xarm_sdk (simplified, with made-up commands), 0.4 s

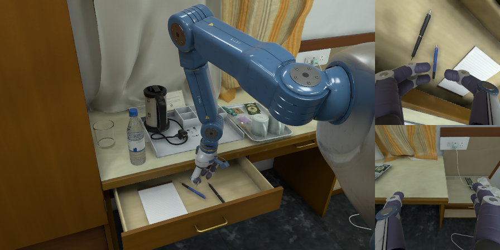R 598 -424 836, 89 28 -36, 31 -95 4, 126, tips 0 -75 146, 12 74 147, -12 74 147. L 388 367 657, 9 11 -99, -73 68 1, 23, tips 0 20 129, 12 -20 131, -12 -19 130. Camera -439 485 1384, 86 -7 -51, -8 -100 0
right.set_servo_cartesian([597.9, -424.2, 836.4, 173.1, -68.7, 24.8])
right.set_gripper_position(850)
right.move_thumb(0.0, -74.9, 145.6)
right.move_index(11.5, 73.7, 146.7)
right.move_middle(-11.5, 73.7, 146.7)
left.set_servo_cartesian([387.6, 366.9, 656.6, 179.4, 7.9, -133.1])
left.set_gripper_position(153)
left.move_thumb(0.0, 20.3, 129.3)
left.move_index(11.5, -19.7, 130.6)
left.move_middle(-11.5, -19.5, 130.5)

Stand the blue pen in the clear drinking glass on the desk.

right.set_servo_cartesian([597.7, -423.9, 835.9, 173.3, -68.8, 24.7])
right.move_index(11.5, 73.6, 146.8)
right.move_middle(-11.5, 73.6, 146.8)
left.set_servo_cartesian([395.9, 370.1, 652.0, 179.8, 6.8, -135.6])
left.set_gripper_position(154)
left.move_thumb(0.0, 20.2, 129.3)
left.move_index(11.5, -19.8, 130.5)
left.move_middle(-11.5, -20.1, 130.5)
